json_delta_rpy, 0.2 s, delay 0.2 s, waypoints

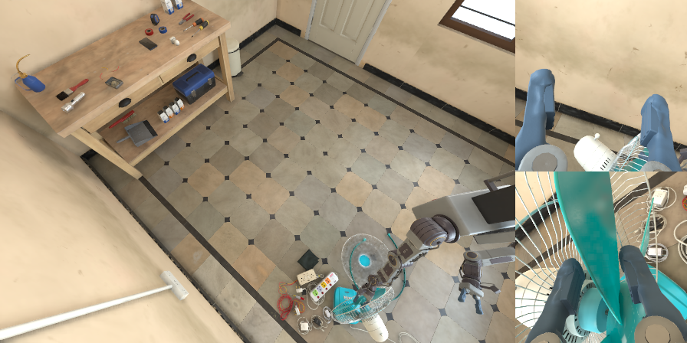R 364 -370 451, 64 -54 -54, -76 -51 -40, 30. L 388 20 764, 71 -69 15, -70 -71 9, 72. Base. Camera 34 -938 1884, -41 7 -91, 17 99 0

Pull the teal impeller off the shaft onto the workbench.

{"right": {"position": {"x": 0.4, "y": -0.8, "z": -0.7}, "rotation": {"roll": -0.2, "pitch": 0.1, "yaw": -0.2}, "grip": 0.00}, "left": {"position": {"x": -0.1, "y": 0.1, "z": 0.1}, "rotation": {"roll": -0.1, "pitch": 0.1, "yaw": 0.0}}, "base": {"forward": 0.2, "left": 0.5, "turn_left": 0.0}}
